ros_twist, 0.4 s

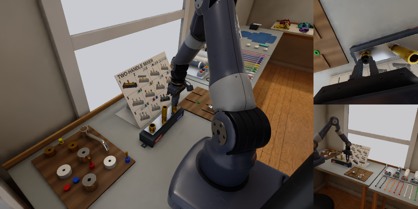R 396 -277 103, 0 0 -100, 0 100 0, 20. Base. Camera 56 388 655, 45 -65 -61, -81 -59 3

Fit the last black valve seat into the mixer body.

twist: {linear: {x: 0.003, y: 0.000, z: 0.006}, angular: {x: 0.00, y: 0.00, z: 0.00}}
gripper: {position: 0.010}
cmd_vel: {linear: {x: 0.000, y: 0.000}, angular: {z: 0.000}}
